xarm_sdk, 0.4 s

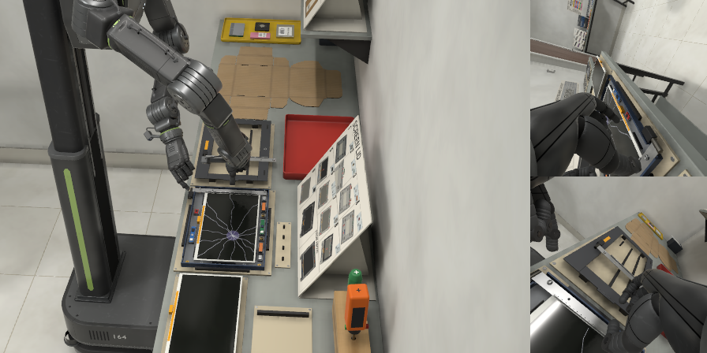R 383 -154 61, -1 0 -100, -2 100 0, 15, tips 14 20 90, 14 57 91, 5 36 62, -8 34 55, -18 33 50. L 259 -174 64, 50 -1 -87, -2 100 -3, 37, tips 13 -5 105, 13 -73 105, 5 -36 62, -8 -34 56, -18 -33 50. Base. Camera 548 -1684 1340, -4 77 -64, 100 6 2
right.set_servo_cartesian([383.1, -153.9, 60.5, -180.0, -0.3, -178.8])
right.set_gripper_position(156)
right.move_thumb(13.6, 19.5, 90.1)
right.move_index(14.3, 57.3, 90.6)
right.move_middle(5.3, 36.5, 62.2)
right.move_ring(-8.2, 33.9, 55.0)
right.move_little(-18.1, 32.9, 49.5)
left.set_servo_cartesian([259.1, -174.3, 63.5, -178.1, 29.8, -177.7])
left.set_gripper_position(387)
left.move_thumb(12.9, -5.5, 104.7)
left.move_index(12.8, -73.0, 105.4)
left.move_middle(5.2, -36.5, 62.4)
left.move_ring(-8.2, -33.6, 55.6)
left.move_little(-18.2, -32.9, 50.3)
base.move(0.0, 0.0, 0.0)

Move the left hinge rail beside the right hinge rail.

right.set_servo_cartesian([383.3, -153.6, 60.5, -180.0, -0.4, -178.8])
right.set_gripper_position(168)
right.move_thumb(13.5, 20.2, 89.8)
right.move_index(14.0, 59.1, 91.3)
right.move_middle(5.3, 36.4, 62.2)
right.move_ring(-8.2, 33.9, 56.0)
right.move_little(-17.6, 32.9, 50.2)
left.set_servo_cartesian([259.5, -174.8, 22.8, -178.1, 29.7, -178.2])
left.set_gripper_position(388)
left.move_thumb(12.6, -4.9, 104.7)
left.move_index(12.8, -72.8, 105.5)
left.move_middle(4.5, -36.4, 62.6)
left.move_ring(-8.2, -34.0, 55.9)
left.move_little(-17.9, -33.0, 49.6)
base.move(0.0, -0.1, 0.0)
